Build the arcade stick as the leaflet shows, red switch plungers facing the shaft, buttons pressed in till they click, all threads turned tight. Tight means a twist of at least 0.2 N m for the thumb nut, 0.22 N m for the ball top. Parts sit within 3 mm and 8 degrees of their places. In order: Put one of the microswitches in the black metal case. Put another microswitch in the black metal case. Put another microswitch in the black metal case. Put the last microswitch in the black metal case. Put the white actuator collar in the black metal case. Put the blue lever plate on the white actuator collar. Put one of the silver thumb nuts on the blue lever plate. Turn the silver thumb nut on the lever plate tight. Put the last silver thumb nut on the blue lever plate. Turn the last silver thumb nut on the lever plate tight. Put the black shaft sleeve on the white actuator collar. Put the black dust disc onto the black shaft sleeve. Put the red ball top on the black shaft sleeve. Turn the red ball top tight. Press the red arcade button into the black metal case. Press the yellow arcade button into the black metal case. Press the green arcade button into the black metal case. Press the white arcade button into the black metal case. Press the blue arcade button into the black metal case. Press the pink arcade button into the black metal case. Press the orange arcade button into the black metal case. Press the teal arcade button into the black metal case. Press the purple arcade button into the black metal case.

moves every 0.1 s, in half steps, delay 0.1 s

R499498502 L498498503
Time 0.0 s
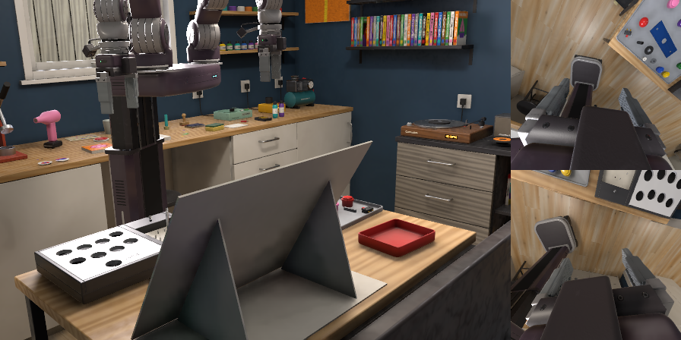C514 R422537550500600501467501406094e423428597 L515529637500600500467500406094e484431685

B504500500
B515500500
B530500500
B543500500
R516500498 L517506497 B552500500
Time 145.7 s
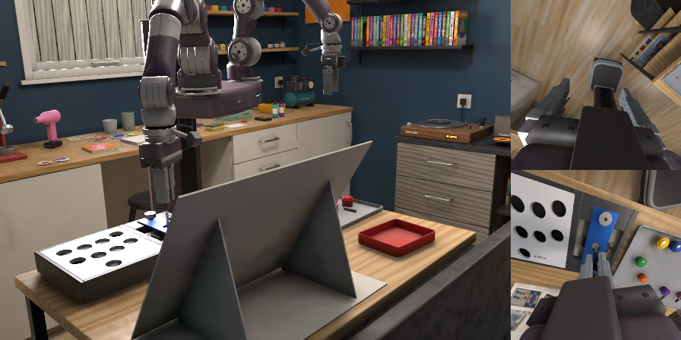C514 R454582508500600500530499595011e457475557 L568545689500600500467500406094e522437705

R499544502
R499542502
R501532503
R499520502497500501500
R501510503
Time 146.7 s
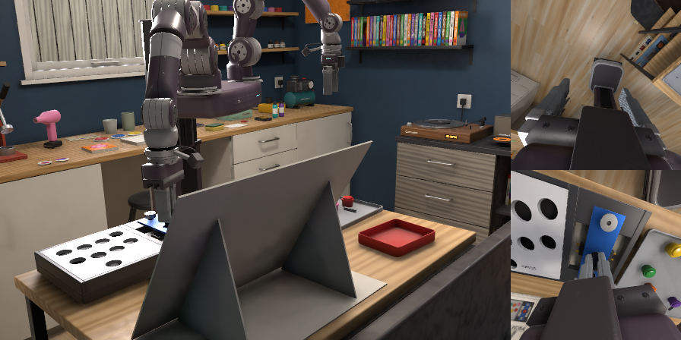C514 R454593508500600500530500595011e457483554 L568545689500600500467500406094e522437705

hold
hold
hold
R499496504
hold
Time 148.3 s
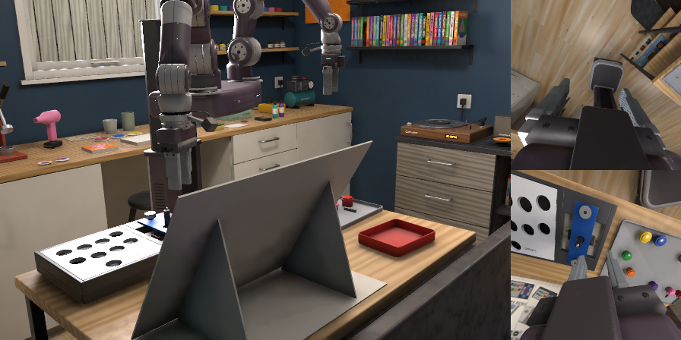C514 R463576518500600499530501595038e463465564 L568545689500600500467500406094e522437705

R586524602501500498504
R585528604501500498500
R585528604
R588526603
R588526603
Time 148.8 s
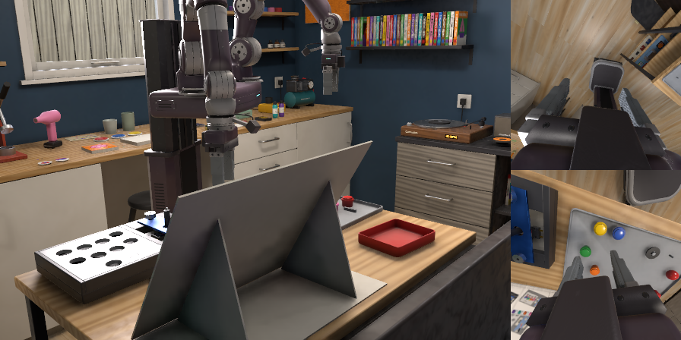C514 R485582544499600499530501595053e477461572 L568545689500600501467500406094e522437705

R586528602
R581532599
R570538587
R555546570
R534550544
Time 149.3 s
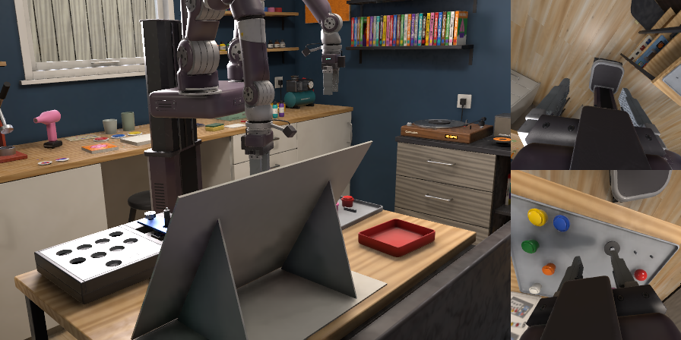C514 R506591569499600499530501595053e496465582 L568545689500600500467500406094e522437705

R515546522e521544502 Le500498500
R504532508e507530497
R501516503e500518500 Le500500500
R499506502
hold
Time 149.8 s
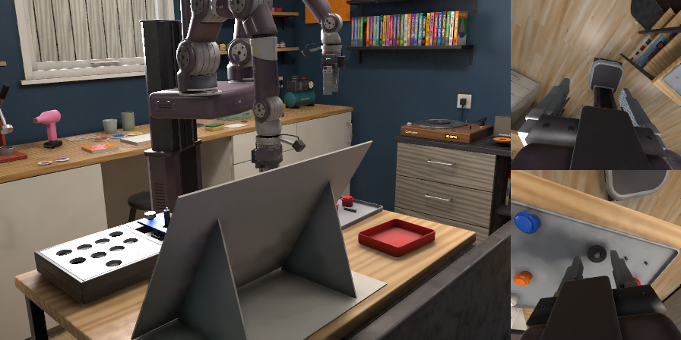C514 R511600574499600500530500595053e502474584 L568545689500600500467500406094e522437705

hold
R499498502
R499500502
R501508503
R501516506
R499518504e502520501 Le500498500
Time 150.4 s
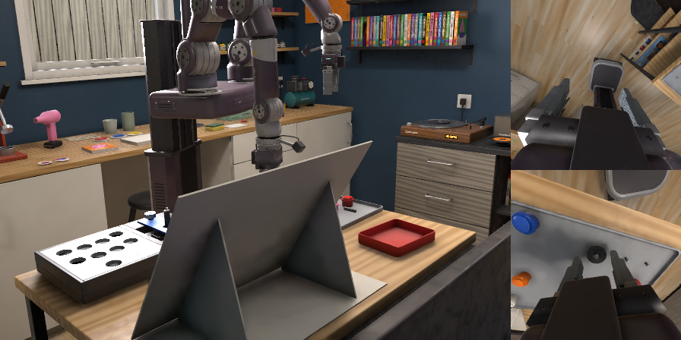C514 R511602574499600500530500595053e502476584 L568545689500600500467500406094e522437705

R499516502e496520502 Le501498498
R499510502e498510499
Re501502498
hold
R499498502500500500460
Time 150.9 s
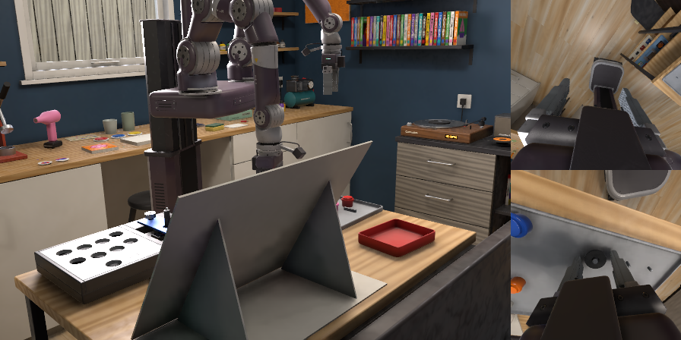C514 R511605575499600500530500595053e503479584 L568545689499600500467500406094e523437704

R499498502500500500460
R499498502500500500460
R497498501500500500490
R498498499500500500490
R500498500499500497490
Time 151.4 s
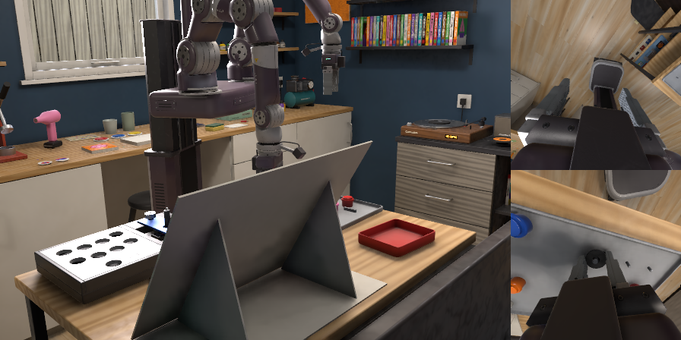C514 R511605575499600500530500595036e503479584 L568545689499600500467500406094e523437704

R499498502
R498498503500500500500
hold
hold
hold
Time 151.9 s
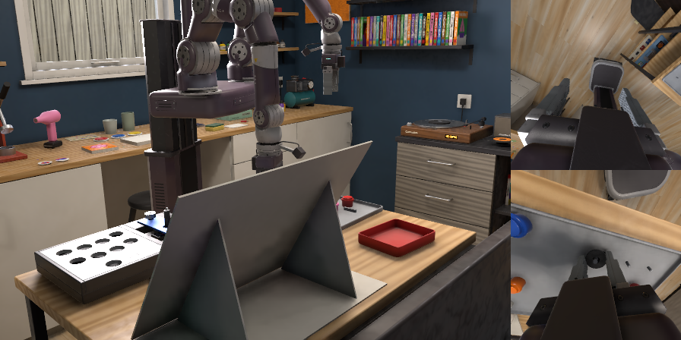C514 R511605575500600500530500595036e503479584 L568545689499600500467500406094e523437704

R498476499
R495452497
R484434485
R469428467
R448432441
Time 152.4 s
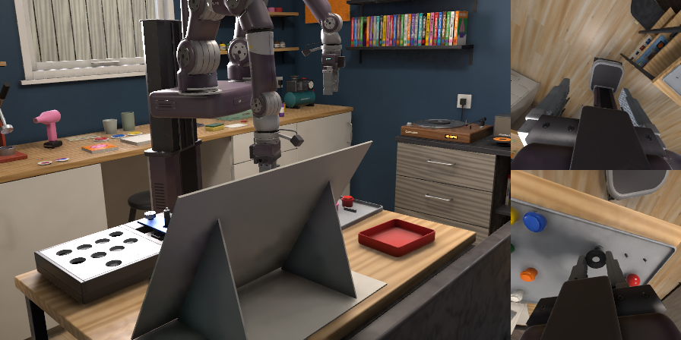C514 R509595572500600500530500595036e499471585 L568545689499600500467500406094e523437704

R429444419
R417456407
R415466403
R415470403
R412470404
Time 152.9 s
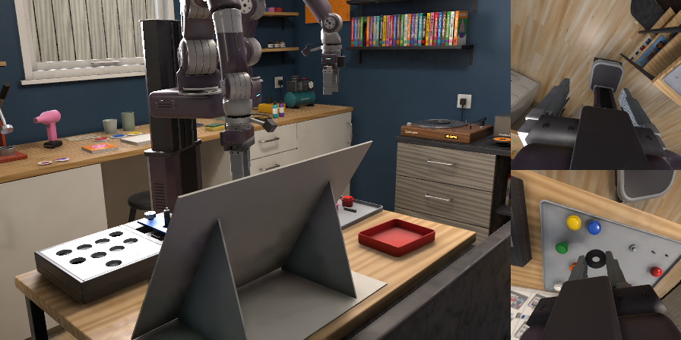C514 R491583550501600501530499595036e482462578 L568545689499600500467500406094e523437704

R412470404498500503500
R412470404
R412470404
R414472405
R419478408
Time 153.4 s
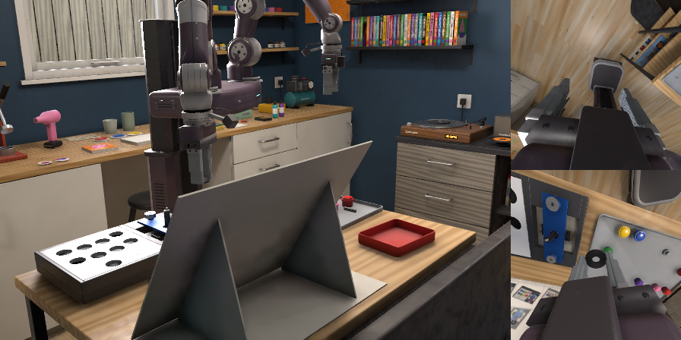C514 R470576525501600501530499595036e467463569 L568545689499600500467500406094e523437704

R425486417
R443506438
R462526460
R480538480
R493540493
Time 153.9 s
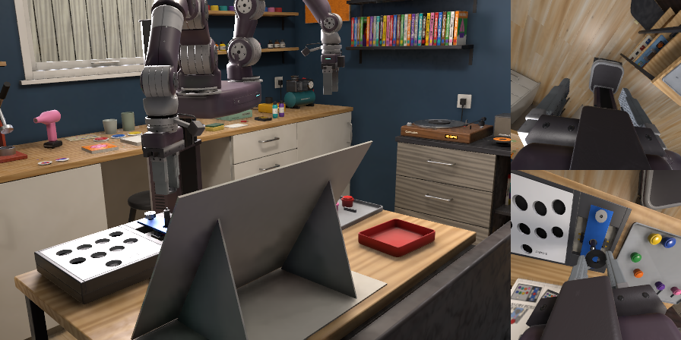C514 R455577508500600501530499595036e458472560 L568545689500600500467500406094e523437704

R500530500
R501518503
hold
hold
hold
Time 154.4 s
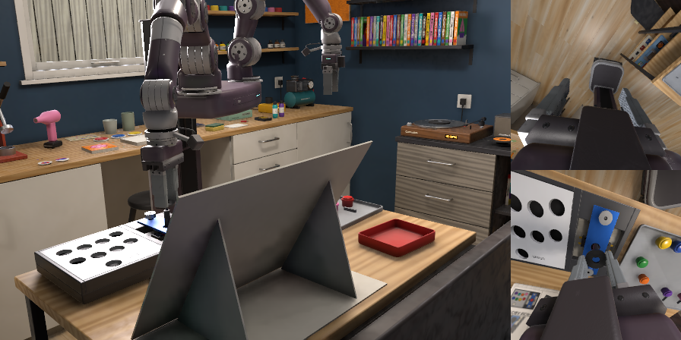C514 R455583508500600500530500595036e458477558 L568545689500600500467500406094e523437704

R499508502
R499518502
R499520502
R499516502
R501508503
hold
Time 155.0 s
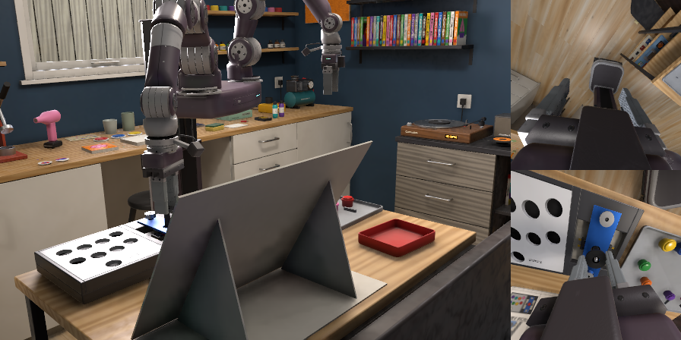C514 R455587507500600500530500595036e457480556 L568545689500600500467500406094e523437704

hold
hold
R499512502
R499526502
R499532502
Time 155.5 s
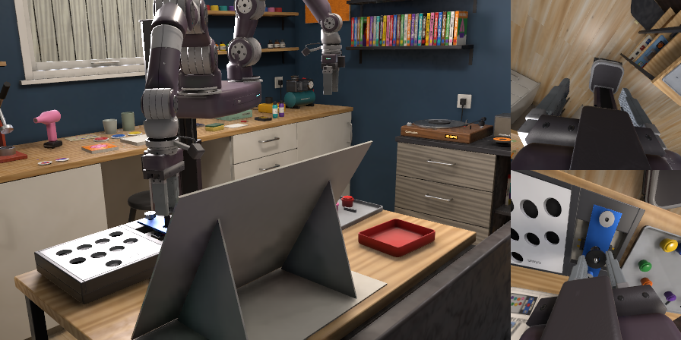C514 R455589508500600500530500595036e458481556 L568545689500600500467500406094e523437704

R499528502
R501522503
R501514503
R499506502
hold
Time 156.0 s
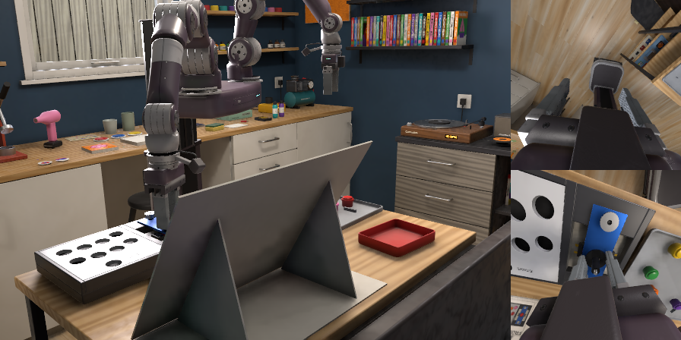C514 R455596508500600500530500595036e458487554 L568545689500600500467500406094e523437704

hold
hold
R498498503
R499496504500500500510
R501496503500500500509
hold
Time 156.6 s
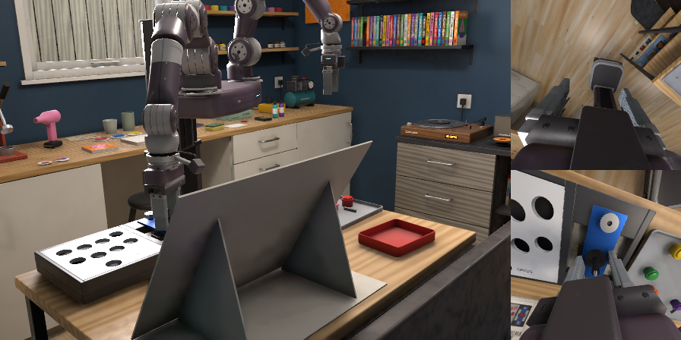C514 R455596508500600500530500595046e457487554 L568545689500600500467500406094e523437704

hold
hold
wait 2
R499472502
R498446503
R501422506500492500500
